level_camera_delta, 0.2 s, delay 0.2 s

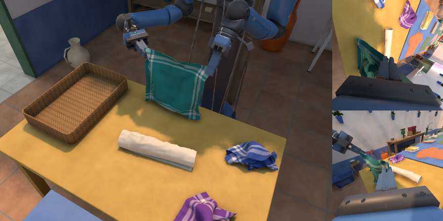R -69 554 835, 47 12 -88, -88 0 -47, 2. L 166 543 710, -38 75 -54, -33 -66 -68, 5. Base. Camera 810, 1 72 69, 100 -2 0

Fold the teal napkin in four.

R485523473501501500498 L485522471507500496495 B500500500
